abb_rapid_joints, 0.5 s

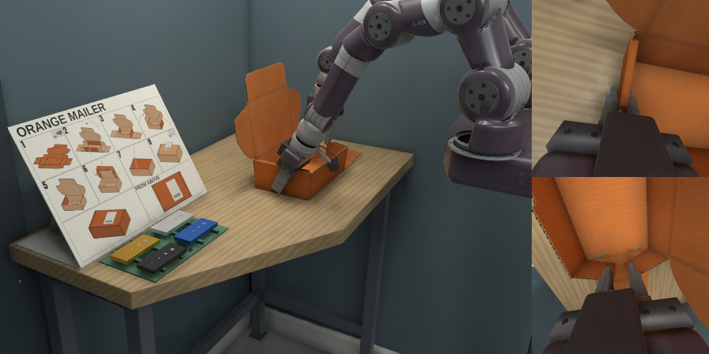R joints -9 39 31 69 -1 37 -82, 533 -119 84, 7 0 -100, 100 2 7, 29. L joints -11 24 70 58 -77 5 87, 535 119 24, 46 1 -89, 1 -100 0, 14. Torso joints 780. Base. Camera -79 1246 582, 46 -80 -39, -86 -51 1
T_ROB_R: MoveAbsJ [-8.7,39.1,30.9,69.1,-0.7,37.2,-81.9], vmax, fine, tool0;
T_ROB_R: g_MoveTo 29.1;
T_ROB_L: MoveAbsJ [-10.7,24.0,69.9,57.9,-77.0,5.3,87.0], vmax, fine, tool0;
T_ROB_L: g_MoveTo 13.6;
Set_torso [780.4];
Set_base [0.0,0.0,0.0];

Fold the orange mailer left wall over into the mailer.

T_ROB_R: MoveAbsJ [-8.8,39.3,30.6,68.9,-0.7,37.5,-81.9], vmax, fine, tool0;
T_ROB_L: MoveAbsJ [-10.5,23.6,76.8,50.5,-79.0,5.3,88.3], vmax, fine, tool0;
T_ROB_L: g_MoveTo 9.4;
Set_torso [779.1];
